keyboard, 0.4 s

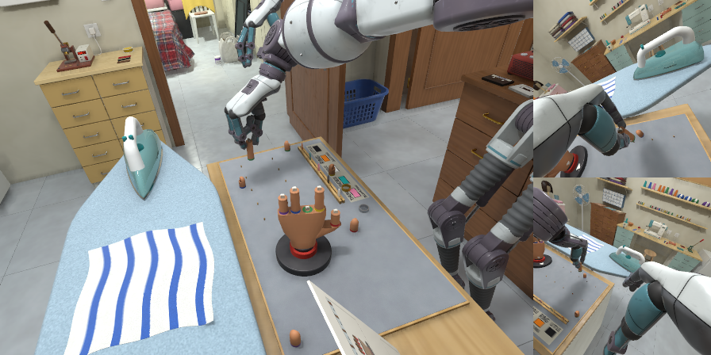R -26 306 1045, 12 97 -23, -89 0 -45, 119, tips 21 -14 152, 30 130 154, 6 130 154. L -88 426 737, -3 100 -1, 81 3 59, 3, tips 21 -40 153, 24 -72 155, 9 -54 80. Camera 573, -6 60 80, 100 10 0

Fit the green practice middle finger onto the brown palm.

L> d37 r38 s75 q16 x3
